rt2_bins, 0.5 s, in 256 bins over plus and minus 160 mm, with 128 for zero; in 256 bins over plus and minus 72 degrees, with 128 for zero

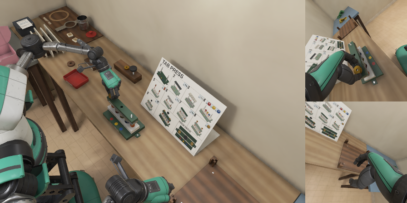R 440 -411 259, 1 0 -100, 100 -1 1, 50, tips 15 14 124, 24 79 126, 7 79 126, -10 40 66, -21 39 59. L 469 169 146, 0 1 -100, -31 95 1, 21, tips 14 -27 124, 24 -63 125, 6 -64 125, -10 -43 56, -22 -42 51. Base. Camera 313 -658 1064, 27 58 -77, 91 -42 0

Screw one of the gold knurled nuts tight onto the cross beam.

0 128 128 128 128 128 128 122 128 128 128 128 128 128 128 128 128 128 128 128 128 128 128 128 129 128 128 128 26 239 128 128 128 128 128 128 128 128 128 128 128 128 128 128 128 128 128 128
